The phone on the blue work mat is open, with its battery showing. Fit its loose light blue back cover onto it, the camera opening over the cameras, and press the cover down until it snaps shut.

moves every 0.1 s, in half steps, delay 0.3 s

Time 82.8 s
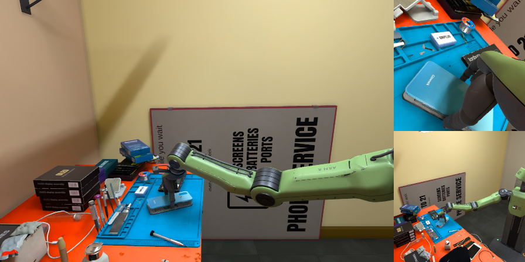C514 R472611446499600495464504593049t515503625i515591625m506544571r490540563e550577400

R500506500
R500504500
hold
hold
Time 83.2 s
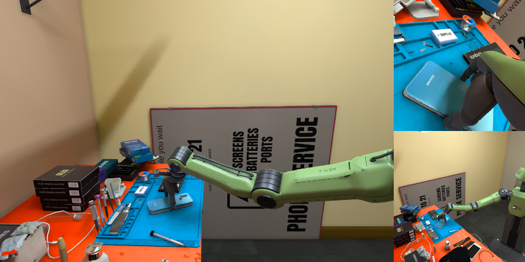C514 R472613446499600496464504593049t515503625i515591625m506544571r490540563e551578400

R500500498
hold
hold
R499500498
R499500498501500502500
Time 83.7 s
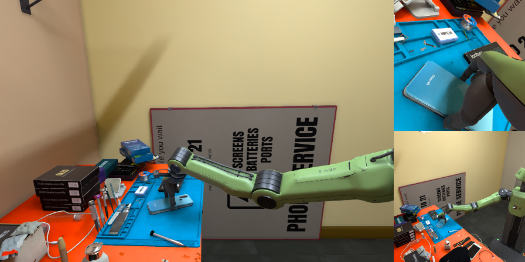C514 R472614446499600496464504593049t515503625i515591625m506544571r490540563e551578400

R499500496
R499502496501500502500
R497504495
R497504495501500502500
R499502496t499503500i500497500
